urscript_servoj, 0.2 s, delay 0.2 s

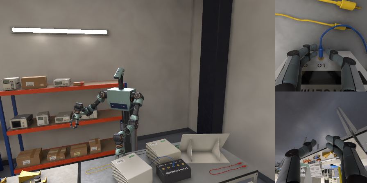R joints 10 43 124 38 -103 -70, 491 -372 230, 40 -9 -91, 1 100 -9, 24, tips 0 -21 145, 12 20 146, -12 20 146. L joints 37 4 60 -5 -90 -37, 628 311 48, 10 15 -98, -82 57 1, 21, tips 0 20 146, 12 -19 147, -12 -18 147. Torso joints 823. Base. Camera 1723 988 939, -89 -41 -19, -42 91 -2
servoj([0.1714, 0.7510, 2.1710, 0.6592, -1.8036, -1.2134]) # right
rq_move(206) # right
set_thumb([0.000, -0.021, 0.145]) # right
set_index([0.012, 0.020, 0.146]) # right
set_middle([-0.012, 0.020, 0.146]) # right
servoj([0.6421, 0.0756, 1.0386, -0.0887, -1.5755, -0.6488]) # left
rq_move(213) # left
set_thumb([0.000, 0.020, 0.146]) # left
set_index([0.012, -0.019, 0.147]) # left
set_middle([-0.012, -0.018, 0.147]) # left
set_torso([0.823])
set_base([0.000, 0.000, 0.0000])

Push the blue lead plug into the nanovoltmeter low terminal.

set_thumb([0.000, -0.022, 0.146]) # right
set_index([0.012, 0.020, 0.147]) # right
set_middle([-0.012, 0.021, 0.146]) # right
rq_move(255) # left
set_thumb([0.000, 0.010, 0.146]) # left
set_index([0.012, -0.010, 0.147]) # left
set_middle([-0.012, -0.010, 0.147]) # left
set_base([0.000, 0.000, -0.0003])
